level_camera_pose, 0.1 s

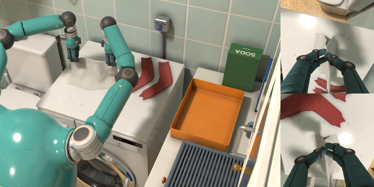R -169 1202 1355, 1 100 0, -23 0 -97, 0, tips 0 -10 144, 12 3 145, -12 3 145. L -358 1197 1391, 0 100 -1, 23 1 97, 0, tips 0 3 146, 12 -9 146, -12 -8 146. Base. Camera 2181, -2 72 69, 100 3 0
R458800589501600500477500403000t500500500i500500500m500500500 L411799598500600499523501597000t500500500i500500500m500500500 B500500500

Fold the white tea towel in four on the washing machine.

R454790580500600498474498403000t500528482i500479488m500478487 L407789592499600497527503596000t500470479i500524487m500524487
